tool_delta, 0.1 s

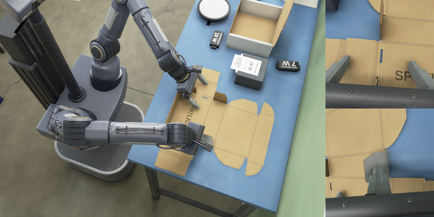R 118 1148 444, 46 86 24, -32 41 -85, 0. L 124 1178 665, 58 78 -21, -34 0 -94, 110. Base. Camera 1197, -3 89 45, 100 3 0

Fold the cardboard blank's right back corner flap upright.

R494486517507500503500 L491500509501501502501 B500500500
